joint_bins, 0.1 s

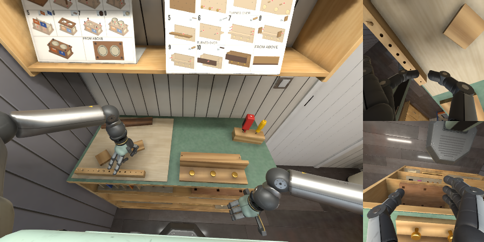R joints 43 67 -89 128 -63 -39 40, 261 -280 900, -1 0 -100, -20 98 1, 83, tips 0 -51 145, 23 50 147, 0 49 147, -23 50 147. L joints 85 50 -112 99 -68 -5 -79, 471 305 968, -7 1 -100, 80 -60 -6, 16, tips 0 18 129, 23 -102 129, 0 -16 130, -23 -101 131. Torso joints 918. Base. Head 2 47. Camera 134 3 1645, 68 3 -73, 4 -100 0

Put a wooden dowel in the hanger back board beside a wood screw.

128 128 128 128 128 128 128 168 128 128 128 128 128 128 128 128 128 128 128 128 127 137 128 131 129 126 135 32 128 128 128 128 128 128 128 128 128 128 128 128 128 128 128 128 128 128
